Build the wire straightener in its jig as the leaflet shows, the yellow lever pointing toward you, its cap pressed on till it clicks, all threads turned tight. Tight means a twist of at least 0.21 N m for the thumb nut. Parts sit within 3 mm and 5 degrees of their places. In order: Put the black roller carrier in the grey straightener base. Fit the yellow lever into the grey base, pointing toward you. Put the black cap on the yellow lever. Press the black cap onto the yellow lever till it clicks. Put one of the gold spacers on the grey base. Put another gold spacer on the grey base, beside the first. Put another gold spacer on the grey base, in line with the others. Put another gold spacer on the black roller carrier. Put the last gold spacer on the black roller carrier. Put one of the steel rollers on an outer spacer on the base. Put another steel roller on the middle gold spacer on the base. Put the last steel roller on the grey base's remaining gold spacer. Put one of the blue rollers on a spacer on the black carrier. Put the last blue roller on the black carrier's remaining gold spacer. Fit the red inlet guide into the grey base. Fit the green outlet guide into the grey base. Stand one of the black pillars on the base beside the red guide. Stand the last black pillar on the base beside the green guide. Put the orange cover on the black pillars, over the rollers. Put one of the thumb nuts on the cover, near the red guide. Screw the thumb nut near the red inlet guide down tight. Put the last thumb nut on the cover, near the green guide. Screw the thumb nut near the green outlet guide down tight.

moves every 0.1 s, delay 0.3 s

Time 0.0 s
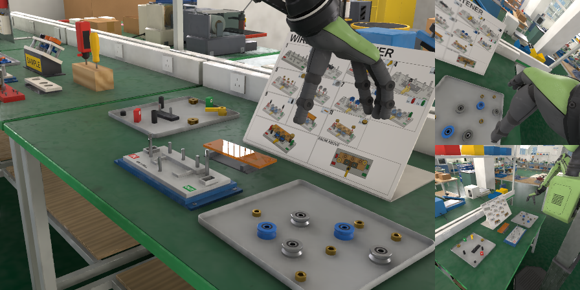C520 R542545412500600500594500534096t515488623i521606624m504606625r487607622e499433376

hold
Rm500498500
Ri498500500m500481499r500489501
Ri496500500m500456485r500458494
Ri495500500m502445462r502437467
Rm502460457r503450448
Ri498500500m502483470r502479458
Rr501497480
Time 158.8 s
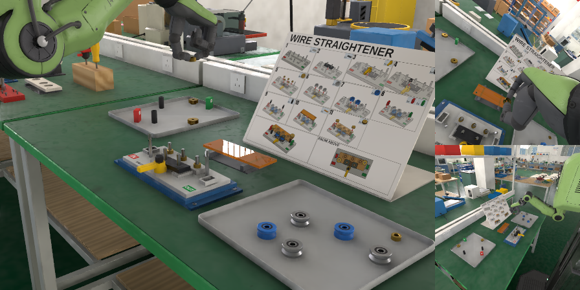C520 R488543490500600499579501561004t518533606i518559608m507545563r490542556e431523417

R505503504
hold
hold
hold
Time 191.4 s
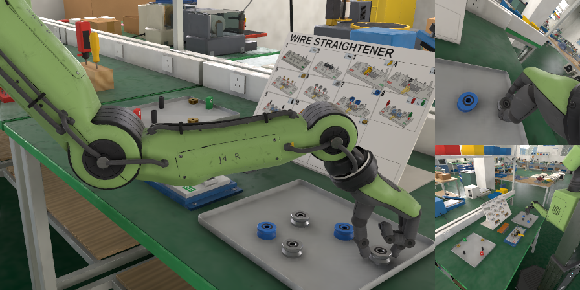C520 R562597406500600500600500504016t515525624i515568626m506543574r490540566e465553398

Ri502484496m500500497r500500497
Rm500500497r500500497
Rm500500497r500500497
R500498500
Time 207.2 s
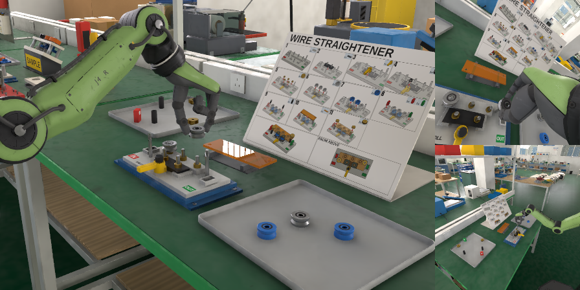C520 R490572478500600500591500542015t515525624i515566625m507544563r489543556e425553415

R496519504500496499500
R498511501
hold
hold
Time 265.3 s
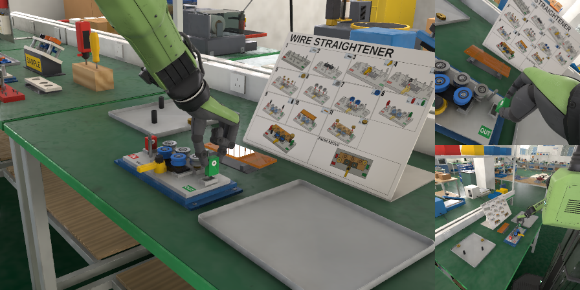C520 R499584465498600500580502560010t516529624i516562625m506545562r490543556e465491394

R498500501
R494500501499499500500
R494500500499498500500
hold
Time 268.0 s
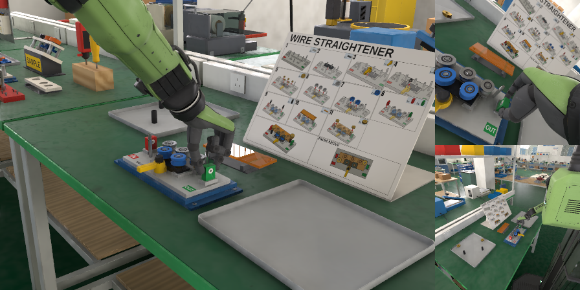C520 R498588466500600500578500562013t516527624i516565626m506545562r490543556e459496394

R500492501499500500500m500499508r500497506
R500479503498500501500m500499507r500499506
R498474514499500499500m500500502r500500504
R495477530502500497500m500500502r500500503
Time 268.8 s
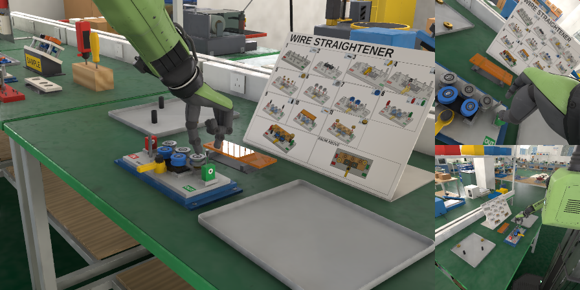C520 R497579474502600500578498562017t515524624i515570626m506543572r490540565e465492395

R498501555498501499500
R501501555498499501500
R502500554498498502500
R503499553498497502500
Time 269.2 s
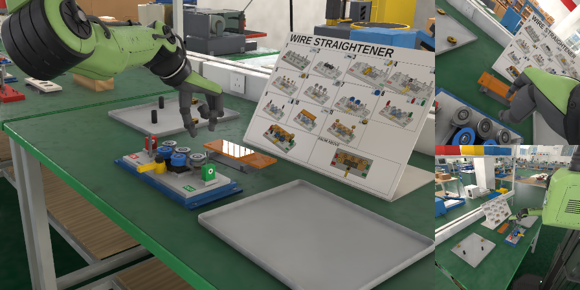C520 R494578493508600501579493561017t515524624i515570626m506543574r490540566e447519408

R505499553499496503500
R506499553500496503500
R506499553501496503500
R507499552501495502500
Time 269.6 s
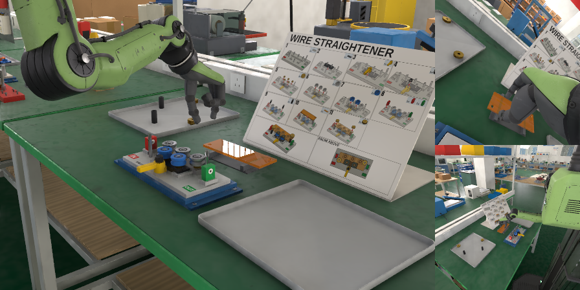C520 R495578516506600498578497563017t515524624i515570626m506543574r490540566e441534435

R506501548502495502500
R504505542502496501500
R502510529502497501500
R501514514500498501500
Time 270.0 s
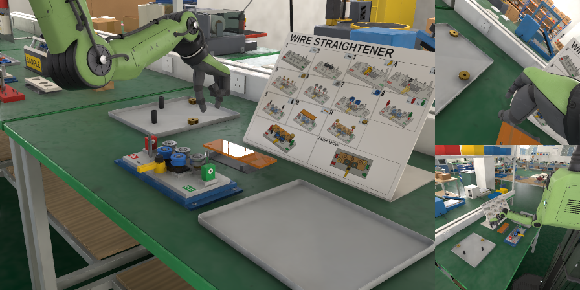C520 R499578540502600499573500568017t515524624i515570626m506543574r490540566e442537459

R500512503
hold
R500501499
hold
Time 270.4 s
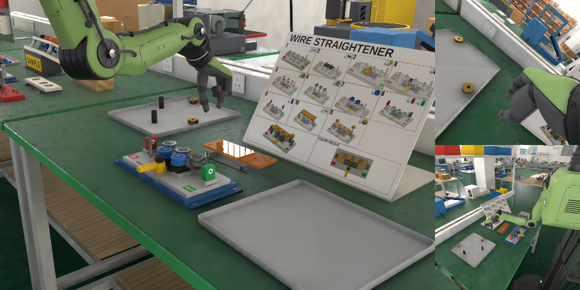C520 R500583551500600499570501571017t515524624i515570626m506543574r490540566e444536471

hold
B498500505
B494500518
R499500500 B488500537
R498499500 B483499554
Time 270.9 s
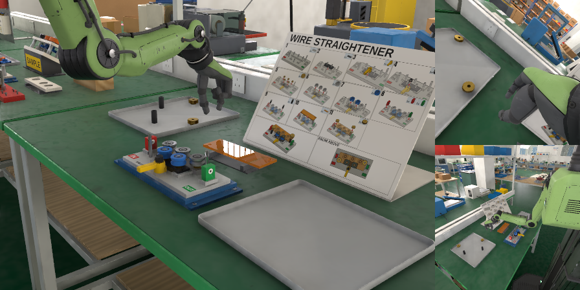C520 R500584551500600500570500571017t515524624i515570626m506543574r490540566e444536471

R498499501 B479499565
B477499569
B478499568
B481499561
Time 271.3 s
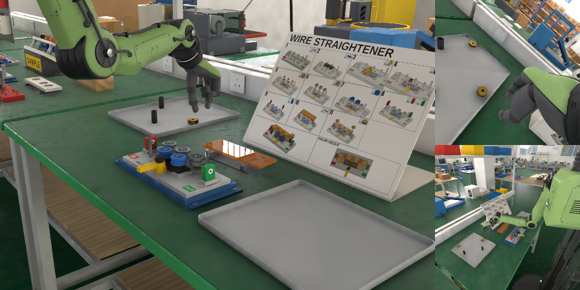C520 R490584557500600500564501577017t515524624i515570626m506543574r490540566e441536473

R500500500 B485499548
B490499531
R501500500
R502501499
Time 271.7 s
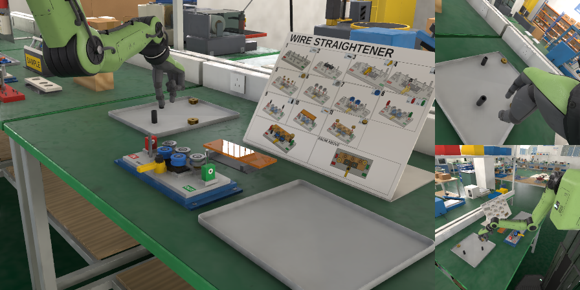C520 R467583569500600500548500588017t515524624i515570626m506543574r490540566e434536477

R501501500
hold
hold
hold
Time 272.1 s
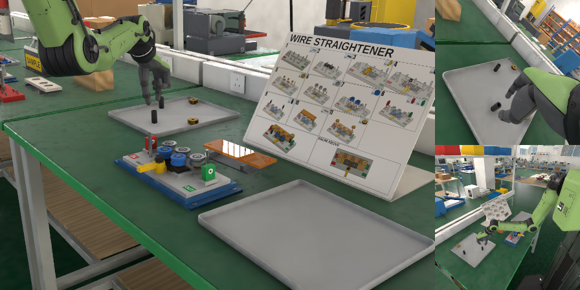C520 R459583572500600500543500590017t515524624i515570626m506543574r490540566e432536478

hold
hold
R499511504500499500500t500501500i500498499
R497521508501498500500t500505499i500493498m500501499r500500499
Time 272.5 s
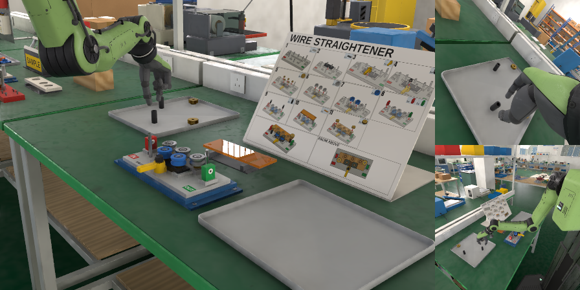C520 R460583571500600500543500590017t515524624i515570626m506543574r490540566e432536478

R497524507501498500500t499500500i500499500m500501500r499500500
R499519503t500505499i500496499r500500499
R500511500500499500500t501510498i501491498m500500497r500500497
Rt500499501i499502501m500500501r500500501
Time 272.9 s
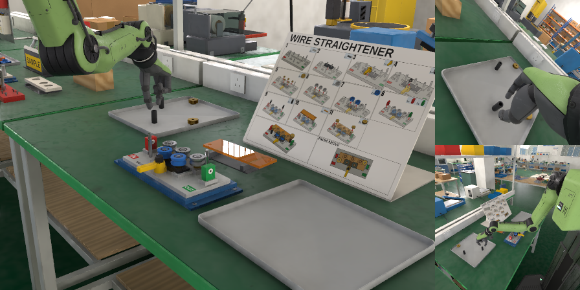C520 R460588573500600500542500591015t515525624i515567625m507543574r490540566e432535480

hold
Rt499493501r500500502
Rt500503500i500496500
Rt500506500i500493500
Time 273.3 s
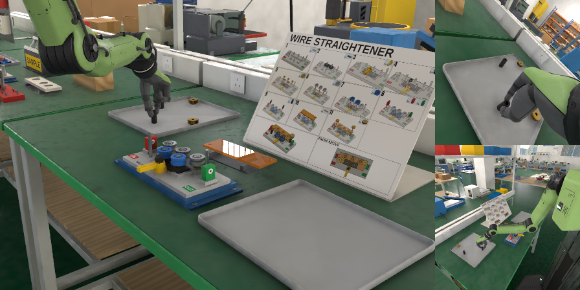C520 R459593574500600500541500591006t516532623i516562624m507544572r490540564e431535481

Ri501493500
Rt500505500i501494500
Rt500504500i501493500
Rt500501499i500497499
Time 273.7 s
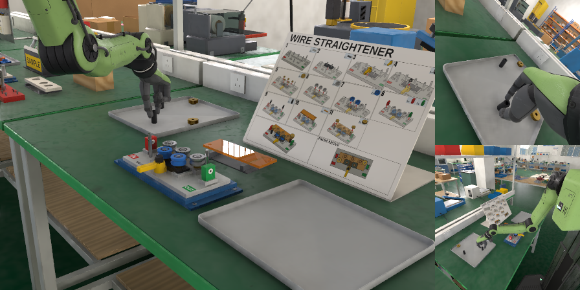C520 R459593574500600500541500591011t515528624i515565626m507544575r490540566e431535481

Rt501505498i501494497m500500499r500500499
Rt501510497i501490496m500500497r500500497
Rt502513496i502489496
Rt501512497m500500497r500500497
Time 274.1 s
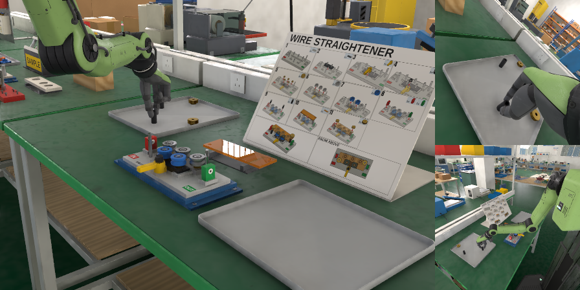C520 R459593574500600500541500591005t515532625i516559626m507544575r490540566e431535481

Rm500500497r500500497
Rm500500497
Rm500500497r500500497
R500498500500500500500
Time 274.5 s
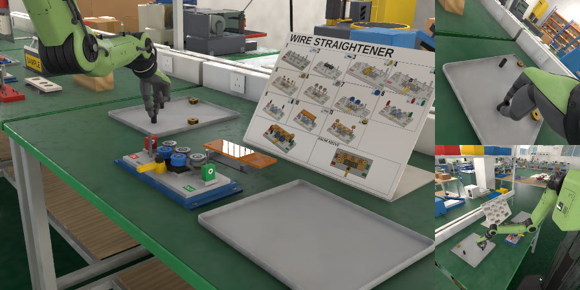C520 R459593574500600500541500591003t515533624i516558625m507544572r490540563e431535481

R500487497500501500500m500500497r500501497
R501476491
R502474476500502499500m500500497r500501498
R502479459500504499500
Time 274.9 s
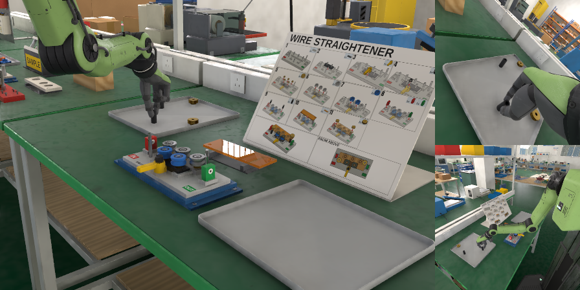C520 R459593574500600500541500591003t515533624i516558625m507544568r490540560e431535481

R501484449500504499500m500500497r500501499
R501486447499504499500
R501488448499504499500
R502488448500504499500
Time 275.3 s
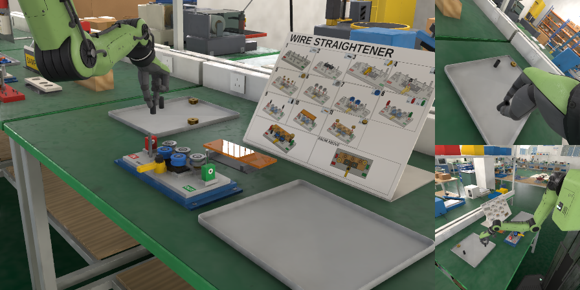C520 R460583564501600500544499590003t515533624i516558625m507544565r490542557e432537470

R502488448500504499500
R503488447501504499500
R504488448501504499500
R506488448501503500500
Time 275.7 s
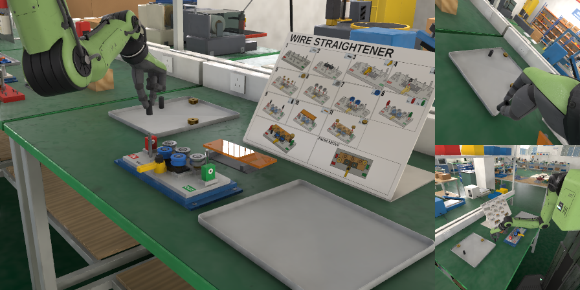C520 R460578542503600500550498587003t515533624i516558625m507544563r490542556e435537448

R508488449501502500500
R510488450500501501500
R510493455497500501500
R508500463495499502500t502512497m500501500r500501499
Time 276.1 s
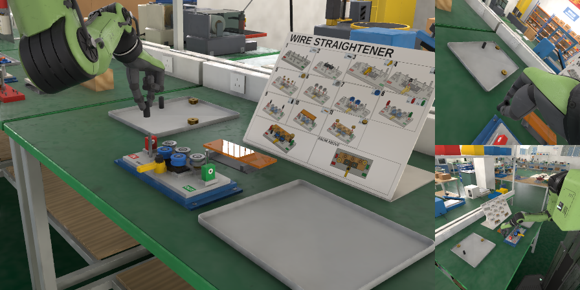C520 R461573523504600502554496584003t515533624i516558625m507544563r490542556e445527424

R504509479497500502500
R501513492500500503500
R500509498
R500503499
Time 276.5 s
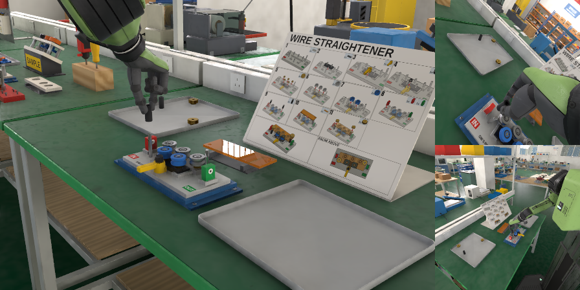C520 R465569501502600499554499584003t515533624i516558625m507544563r490543556e465504410

hold
hold
R500500500500501500500
R500501499499504501500
